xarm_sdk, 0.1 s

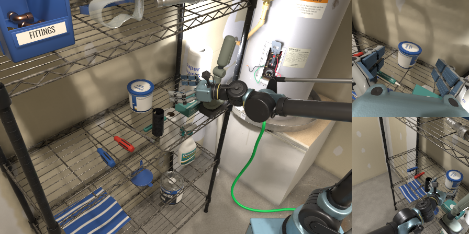R 648 549 155, 39 90 -20, 92 -40 1, 120. Camera -315 607 802, 77 -5 -64, -2 -100 6
arm.set_servo_cartesian([647.9, 548.7, 155.4, 176.1, -78.5, 70.3])
arm.set_gripper_position(849)

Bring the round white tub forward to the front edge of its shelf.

arm.set_servo_cartesian([661.6, 563.2, 140.4, 180.0, -70.1, 66.5])
